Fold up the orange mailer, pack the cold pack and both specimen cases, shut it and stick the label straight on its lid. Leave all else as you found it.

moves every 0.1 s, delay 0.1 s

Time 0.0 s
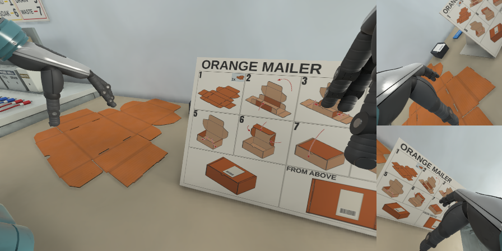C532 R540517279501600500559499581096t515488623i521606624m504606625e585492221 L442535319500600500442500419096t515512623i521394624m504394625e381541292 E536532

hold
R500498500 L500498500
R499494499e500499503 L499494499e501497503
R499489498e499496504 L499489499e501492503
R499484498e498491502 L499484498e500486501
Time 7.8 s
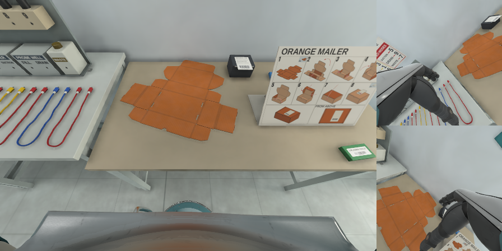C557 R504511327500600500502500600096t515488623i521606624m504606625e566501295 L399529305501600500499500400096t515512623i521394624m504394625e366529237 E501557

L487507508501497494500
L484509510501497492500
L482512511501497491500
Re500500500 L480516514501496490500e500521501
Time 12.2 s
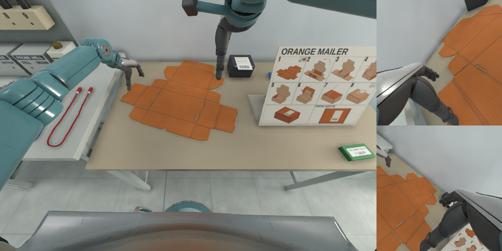C557 R525560337500600498518502598096t515488623i521606624m504606625e592518295 L436612388499600496466496406096t515512623i521394624m504394625e413556298 E501557

R520546510500504500500
R520546509500504501500
R520547509499505501500
R520547509499505500500
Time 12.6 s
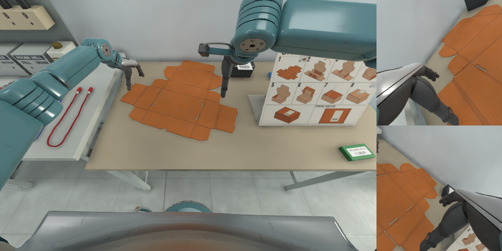C557 R534580341499600497524503597096t515488623i521606624m504606625e598530294 L436612388498600496466496406096t515512623i521394624m504394625e413556298 E501557

R520546510500504500500
R520546510500504500500
R520547509500504500500
R520546509500504500500e504520496
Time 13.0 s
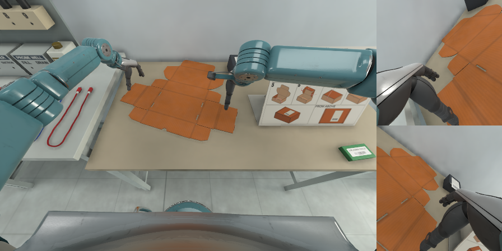C557 R542600345499600496530504595096t515488623i521606624m504606625e602541292 L436612388499600496466496406096t515512623i521394624m504394625e413556298 E501557

R519543509500504500500e503517496
R512527506500503500500
hold
R500500500
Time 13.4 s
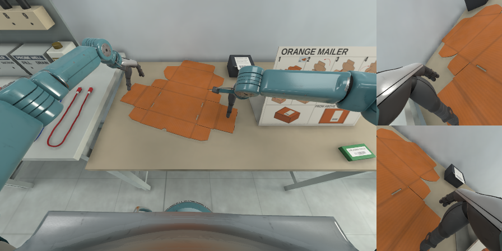C557 R547612348499600496534504594096t515488623i521606624m504606625e602546291 L436612388498600496466496406096t515512623i521394624m504394625e413556298 E501557

hold
R500502500 L500502500
R499513499 L499513498
R497523498 L498523497
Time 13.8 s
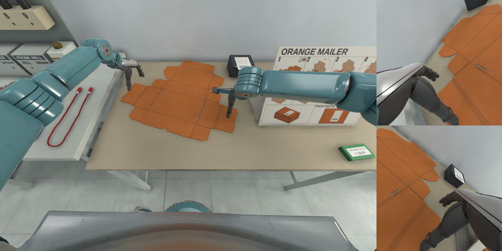C557 R547614348499600496534504594096t515488623i521606624m504606625e602547291 L435614388498600496466496406096t515512623i521394624m504394625e413557298 E501557

R498522499 L498523498
R499516499 L499516499
R500511498 L499510499
R499508496 L499508497
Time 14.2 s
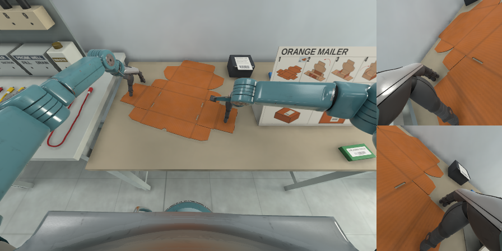C557 R547621347499600496534504594096t515488623i521606624m504606625e601551291 L435622387498600496466496406096t515512623i521394624m504394625e415561297 E501557

R498505494 L498504495
R497504491 L497503491
R499503492498498500500 L496503486499498500500
R501503494498496501500m500495502 L496503482499497500500m500503501
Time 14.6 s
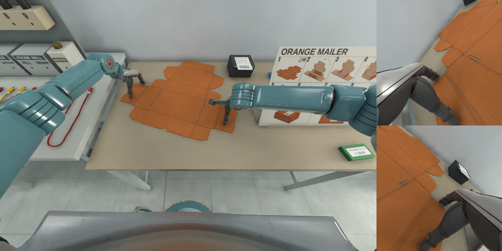C557 R546622345499600497533503594096t515488623i521606624m504611624e601552291 L434622384499600497467497406096t515512623i521394624m504391625e409562294 E501557

R503503495498495501500m500494502 L496503477499496500500
R504503495499494500500m500492502 L497503473498494500500m500504501
R504503495498494500500m500491502e508495496 L496502468498493500500
R504503495498493501500 L496502465498493500500
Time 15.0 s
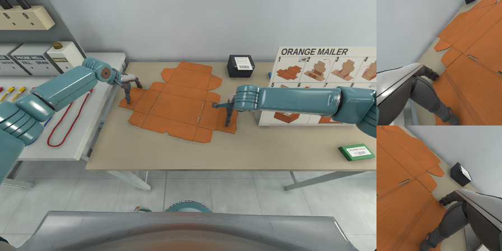C557 R547622344499600498525503597096t515488623i521606624m504609625e604551289 L433622373499600497475497403096t515512623i521394624m504392625e397564286 E501557

R505503495498492501500m500492502 L497503463498492500500m500504501e473497478
R505504496498492500500m500492501 L498503463498491500500
R505504497498492500500m500492501 L498503463498491500500m501504501
R504504498498491500500 L498503464498492500500
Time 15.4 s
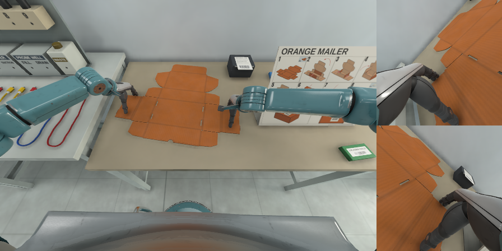C557 R549622343500600498513502599096t515488623i521606624m504606625e608550286 L432622358500600497487497401096t515512623i521394624m504393625e387563276 E501557

R503503499498492501500 L499503466498492501500m500505501
R503503499498493501500 L500503468498492501500m500505501
R503503498498494500500 L501503474498494500500
R502504496498496500500 L501503480498496500500
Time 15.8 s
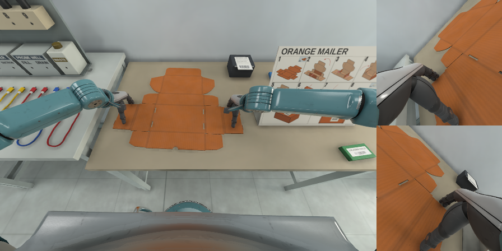C557 R550622343500600498502502600096t515488623i521606624m504604625e610549284 L432622346500600497497497400096t515512623i521394624m505394625e381563269 E501557

R502504494498498500500m501496502 L502503486
R502504493m501496502 L502503491498499500500
R501504494m501496501 L501503495m500504501
Rm500495501
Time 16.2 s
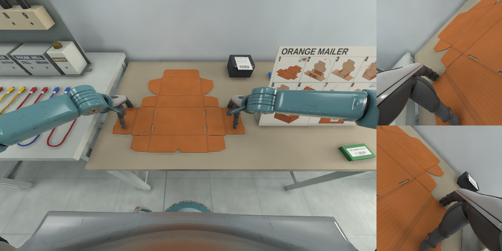C557 R551622341500600498501502600096t515488623i521606624m505607626e612549283 L432622342500600497500497400096t515512623i521394624m504394625e380563267 E501557

L500503498
hold
Rm500494501 B499500500
Lm499504501 B491500500
B477500500
R501503495 B462500500
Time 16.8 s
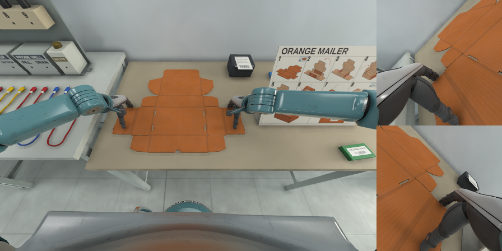C557 R551622341500600498501502600096t515488623i521606624m504608625e612549281 L432622342500600497499497400096t515512623i521394624m504392625e380563265 E501557

B451500500
Rm500493501 Lm500506501 B447500500
B451500500
B460500500
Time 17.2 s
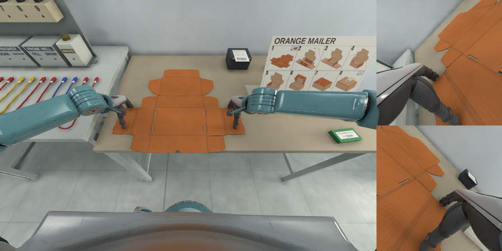C557 R551622341500600498501502600096t515488623i521606624m504605625e612549281 L432622342500600497500497400096t515512623i521394624m503394625e380563265 E501557

L500503500m501503500 B474500500
Rm499496501 B490500500
Lm501502500
Rm499498501 Lm500501501
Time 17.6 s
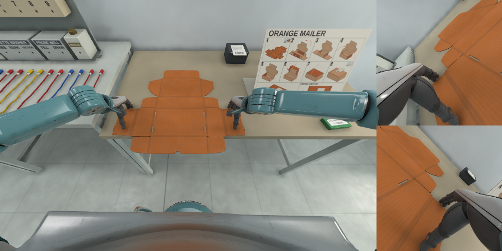C557 R551622341500600498501502600096t515488623i521606624m504603625e612549284 L432622342500600497500497400096t515512623i521394624m504397625e380563268 E501557

Rm500501501 Lm500498501
Rm500503501 Lm500495500
Rm500505501 Lm501494500
Rm500506500 Lm501494500
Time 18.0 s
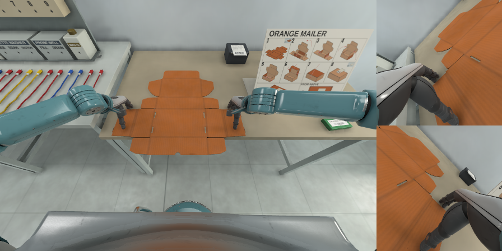C557 R551621341500600498501502600096t515488623i521606624m504600626e612549283 L432622341500600497500497400096t515512623i521394624m504398626e380563267 E501557

Rm500507500 Lm500494500
Rm500507499
Rm500507499 Lm500496500
hold
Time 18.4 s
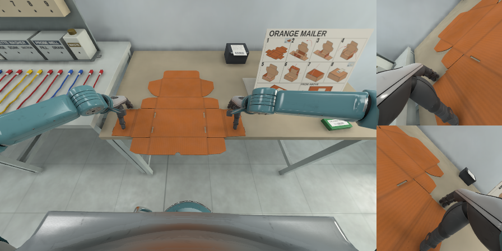C557 R551621341500600498501502600096t515488623i521606624m504605626e612549283 L432622341500600497500497400096t515512623i521394624m504394626e380563267 E501557

R500495501500500500500t500505501i500495501m500495500 L500495501500500500500t500495501i500505501m500505499
R500486501t500511501i500489501m500488500 L500486501t500489501i500511501m500511499
R490482500500499503500t500512501i500488501m500488500 L510480500503501498500t500488501i500512501m500512500
R473487497500497508500t500511500i500490500m500488500 L527482496509502494500t500487500i500512500m500512500
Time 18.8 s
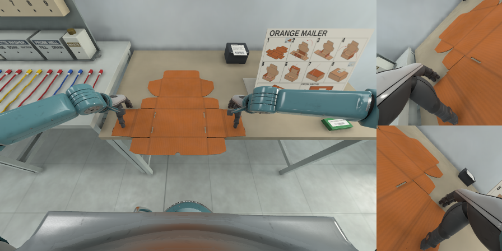C557 R551618341500600498501502600087t515496624i521597625m504598625e612547283 L433618341500600498500498400087t515504624i521403625m504401625e379561267 E501557

R459493496501496512500t500511501i500494501m500497500 L538487493514503492500t500488500i500512500m500513500
R456496496501496513500t500502500i500499500m500499500e488507509 L540490489516504491500t500488500i500511500m500512500
R456495496501496514500t500505500i500498500m500498500e487507509 L537493481516504491500t500487500i500511500m500512500
R457495496502496514500t501518499i500489500m500492500e487509508 L532497471516504491500t500489500i500512500m500512500
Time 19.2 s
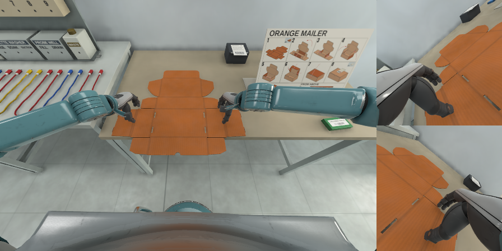C557 R533614339483599499495500600071t515505625i521590626m504593625e608550286 L449612338512598518496518402057t515489624i521418626m505416625e380566264 E501557

R457496496502496514500t500499500i500500499m500498500 L530500464516504490500t500501500i500501500m499500500
R456496496501496513500i500503500m501500500 L529501462516504490500t500491499i500507499m500503500
R456496496501496513500m500502500 L528502462516504491500t499500500i500503500m500502500e503521476
R456496496502496514500 L528502462516504491500t500496500i500504500m500505500e506523476
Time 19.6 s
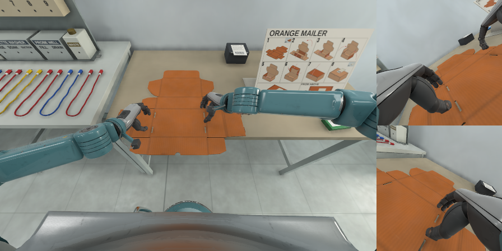C557 R513612337464593499489497599067t515507625i521589626m504589625e601556290 L462611324527588539494542409041t515481624i521426625m504423625e380575254 E501557

R467504497502497511500 L529502462515504491500t500499500i500501500m500501500e509525475
R485519498 L529502463515503491500t502482496i500511497m500505498e512527473
R497524500500500502500 L528503464516503491500t500499500i501500500m500502500e515526473
R500521500 L526505464517504492500t500493499i500504500m500503500e515524474
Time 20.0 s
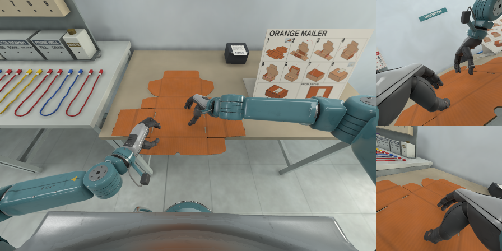C557 R502617336453588499486494599070t515505625i521590626m504589625e597563290 L475611308540572556497562422026t516471623i521434624m504428624e385586243 E501557

R500514500 L520509467517503494500t499507501i500494501m500500501e514519477
L510516472518501497500t500505501
L503522479516501499500
L501524487510501500500
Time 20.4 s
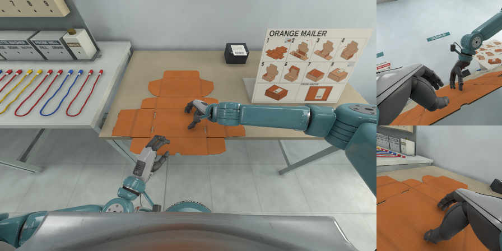C557 R502621337452588499486493599070t516505625i521590626m504589625e596565289 L482615296547553571500580440033t515477624i521429625m504428625e390593234 E501557

L500522496505501500500t500501500
L500519501503500500500
L499513507503500500500
Rt499500499 L500507512504500500500
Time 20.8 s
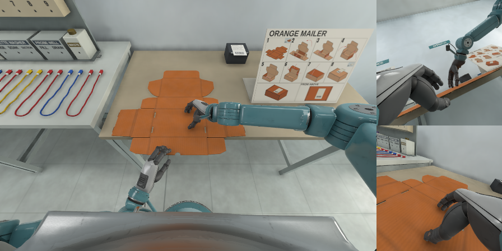C557 R502621337452588499486494599070t516504625i521590626m504589625e596565289 L482624294547547575500585447035t515478624i521428625m504428625e393595234 E501557

L500502517
L500499519
Rt499500500 L500498516
hold
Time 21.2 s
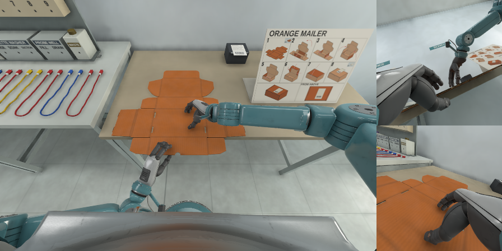C557 R502621337452588499486493599070t515504624i521590626m504589625e596565289 L482625301547544576500586450035t515478624i521428625m504428625e394596238 E501557

hold
hold
R501504500 L499498501497500500500t500495500i500504500m500505500
Rt499500501 L499495502492500500500
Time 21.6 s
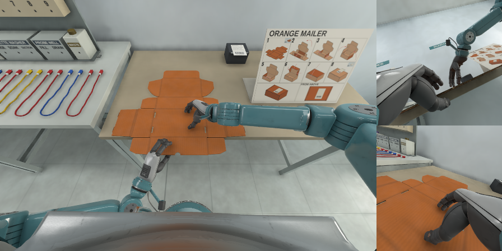C557 R502621337452588499486493599070t515504624i521590626m504589625e596565289 L482624302547545576500586449035t515478624i521428625m504429625e394596238 E501557

L500490504488500500500i500504500m500505500
R500505500 L500487506485500500500t500496500i500504500m500505500
Rt498500500 L500485508484500500500t500501500i500504500m500505500
Rt499504500i500499500m500499500 L499485509483500500500i500504500m500505500e491491511
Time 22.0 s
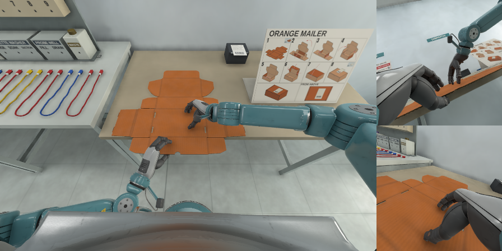C557 R502621337452588499486494599070t516504625i521590626m504589625e596565289 L482621304547559566500575434025t515475625i521434625m504436625e390592238 E501557

Rt499512500i500494500m500496500 L500486510482500500500i500504500m500505500e493491516
R501505499t500519499i500489500m500493500 L501487511482500500500t501498500i500504500m500505500
L501488511481500500500t501498500i500504500m500505500
Rt498506500i500497500m500498500 L500490511480500500500i500504500m500505500
